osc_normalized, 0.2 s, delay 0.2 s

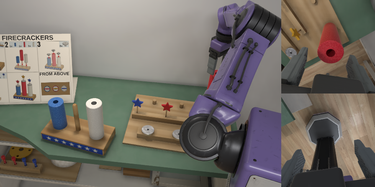R 325 -109 362, 0 0 -100, 0 -100 0, 94. L 611 276 242, 0 0 -100, 87 -49 0, 74. Base. Camera -399 226 894, 73 26 -64, 36 -93 3

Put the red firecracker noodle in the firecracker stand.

[0.000, 0.000, 0.000, 0.000, 0.000, 0.000, -1.00, 0.000, 0.000, -0.035, 0.000, 0.000, 0.000, -0.57, 0.000, 0.000, 0.000]
